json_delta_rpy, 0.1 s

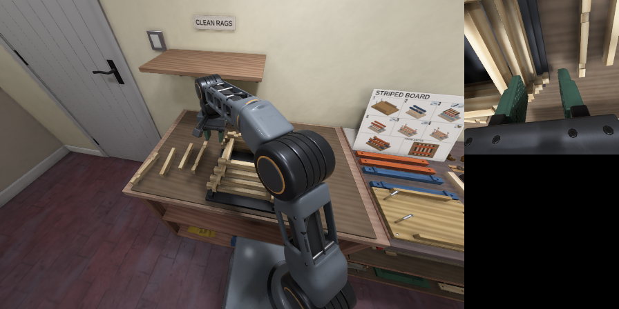R 451 338 999, 0 0 -100, 0 100 0, 41. Base. Camera 17 182 1398, 66 13 -74, 20 -98 0

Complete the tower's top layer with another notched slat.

{"arm": {"position": {"x": 5.4, "y": 19.5, "z": -9.7}}}
